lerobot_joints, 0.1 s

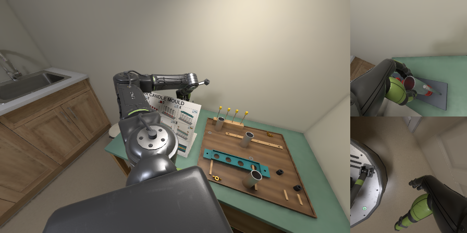R joints 20 28 -109 31 105 -22 23, 122 -332 438, -71 23 -67, 61 -28 -74, 96, tips 15 -12 123, 21 106 124, 4 106 125, -13 107 122, -28 104 102. L joints 84 103 -92 99 53 -81 93, 297 678 974, 2 -1 -100, 2 -100 1, 33, tips 15 -22 124, 24 -70 125, 6 -69 125, -10 -43 56, -22 -42 51. Torso joints 450. Base. Head 73 42. Camera 45 82 1426, 22 71 -67, 96 -29 0
{"right_j1.pos": 19.9, "right_j2.pos": 27.9, "right_j3.pos": -108.8, "right_j4.pos": 30.7, "right_j5.pos": 105.4, "right_j6.pos": -21.7, "right_j7.pos": 22.6, "right_grip.pos": 100, "right_thumb_x.pos": 15.0, "right_thumb_y.pos": -12.1, "right_thumb_z.pos": 123.1, "right_index_x.pos": 21.1, "right_index_y.pos": 105.7, "right_index_z.pos": 124.2, "right_middle_x.pos": 4.0, "right_middle_y.pos": 106.4, "right_middle_z.pos": 125.3, "right_ring_x.pos": -12.5, "right_ring_y.pos": 106.7, "right_ring_z.pos": 121.6, "right_little_x.pos": -28.1, "right_little_y.pos": 104.4, "right_little_z.pos": 102.2, "left_j1.pos": 84.4, "left_j2.pos": 102.5, "left_j3.pos": -92.4, "left_j4.pos": 98.5, "left_j5.pos": 53.2, "left_j6.pos": -80.8, "left_j7.pos": 93.1, "left_grip.pos": 34, "left_thumb_x.pos": 15.4, "left_thumb_y.pos": -21.7, "left_thumb_z.pos": 124.2, "left_index_x.pos": 23.8, "left_index_y.pos": -70.1, "left_index_z.pos": 125.4, "left_middle_x.pos": 6.2, "left_middle_y.pos": -69.5, "left_middle_z.pos": 125.5, "left_ring_x.pos": -10.0, "left_ring_y.pos": -42.8, "left_ring_z.pos": 56.1, "left_little_x.pos": -21.9, "left_little_y.pos": -42.0, "left_little_z.pos": 50.6, "t1.pos": 449.5, "forward.pos": 0.0, "left.pos": 0.0, "turn_left.pos": 0.0, "pan.pos": 72.9, "tilt.pos": 41.8}

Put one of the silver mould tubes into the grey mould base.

{"right_j1.pos": 19.9, "right_j2.pos": 27.9, "right_j3.pos": -108.8, "right_j4.pos": 30.7, "right_j5.pos": 105.4, "right_j6.pos": -21.7, "right_j7.pos": 22.5, "right_grip.pos": 100, "right_thumb_x.pos": 14.9, "right_thumb_y.pos": -12.0, "right_thumb_z.pos": 123.1, "right_index_x.pos": 21.1, "right_index_y.pos": 105.6, "right_index_z.pos": 124.3, "right_middle_x.pos": 3.9, "right_middle_y.pos": 106.3, "right_middle_z.pos": 125.3, "right_ring_x.pos": -12.6, "right_ring_y.pos": 106.7, "right_ring_z.pos": 121.6, "right_little_x.pos": -28.2, "right_little_y.pos": 104.3, "right_little_z.pos": 102.2, "left_j1.pos": 84.0, "left_j2.pos": 102.5, "left_j3.pos": -92.9, "left_j4.pos": 98.5, "left_j5.pos": 53.0, "left_j6.pos": -80.0, "left_j7.pos": 93.7, "left_grip.pos": 19, "left_thumb_x.pos": 16.0, "left_thumb_y.pos": -38.6, "left_thumb_z.pos": 120.3, "left_index_x.pos": 22.6, "left_index_y.pos": -61.5, "left_index_z.pos": 123.3, "left_middle_x.pos": 6.1, "left_middle_y.pos": -61.4, "left_middle_z.pos": 123.0, "left_ring_x.pos": -10.2, "left_ring_y.pos": -42.7, "left_ring_z.pos": 56.0, "left_little_x.pos": -21.5, "left_little_y.pos": -42.0, "left_little_z.pos": 50.5, "t1.pos": 449.5, "forward.pos": -0.1, "left.pos": 0.0, "turn_left.pos": 0.0, "pan.pos": 72.9, "tilt.pos": 41.8}
